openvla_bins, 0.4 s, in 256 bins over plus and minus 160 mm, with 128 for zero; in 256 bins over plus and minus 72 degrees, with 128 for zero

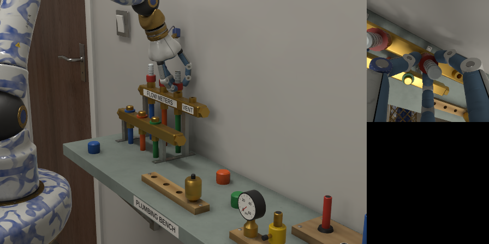R -18 -107 1580, 33 82 46, 54 24 -81, 23, tips 0 -19 146, 18 9 148, -16 9 144. Base. Camera 541, 0 -96 -28

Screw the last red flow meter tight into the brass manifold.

128 126 127 120 107 116 47 128 118 132 144 133 136 118 134 132 128 128 128
